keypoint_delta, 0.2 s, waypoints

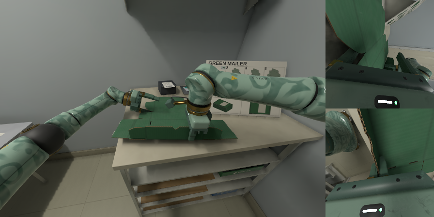R 106 311 276, 0 100 1, 1 -1 100, 3. L -43 307 474, 96 29 -2, 28 -92 -26, 104. Base. Head 6 34. Camera 1212, 0 56 83, 100 0 0

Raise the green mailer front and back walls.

R500537500500500504500501495 L499494492496516482499492520 B500500500
